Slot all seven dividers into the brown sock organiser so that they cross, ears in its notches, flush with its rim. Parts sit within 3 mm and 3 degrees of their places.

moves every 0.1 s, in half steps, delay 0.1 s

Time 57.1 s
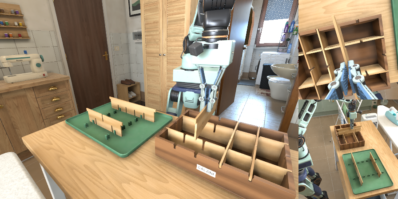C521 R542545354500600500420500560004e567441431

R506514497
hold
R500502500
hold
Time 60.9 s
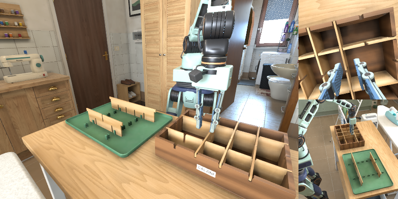C521 R539557356499600500416499555030e565444428

R422474534501464499500
R421482536501464499500
R422490534500464500500
R421494536501464501500
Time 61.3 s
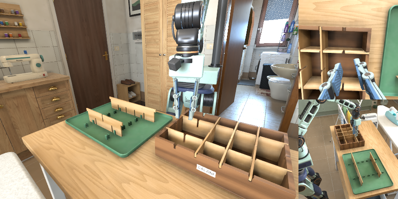C521 R521552364500600500404500530030e555440433

R422498537501462501500
R422500534500462500500
R421500536500462500500
R422500534500464500500
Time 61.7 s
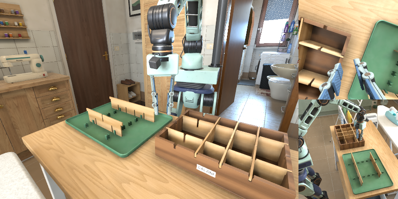C521 R504552371500600500400500501030e545440437

R421500536500464500500
R421500536500464500500
R421500536499462501500e462508514
R423500535500464503500
